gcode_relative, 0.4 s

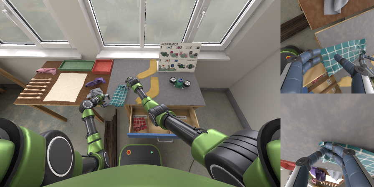R 707 135 785, 18 37 -91, -97 -6 -22, 0, tips 0 -8 145, 12 4 146, -12 3 147. L 522 292 815, 35 -19 -92, 82 -41 40, 35, tips 0 27 145, 12 -25 147, -12 -26 147. Base. Head 0 57. Camera 103 1 1601, 54 0 -84, 0 -100 0

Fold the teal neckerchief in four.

T1 G91 G1 X3.3 Y0.1 Z-0.6
T2 G91 G1 X1.6 Y-0.2 Z4.8 A1.0 B3.5 C-2.1 S35.5
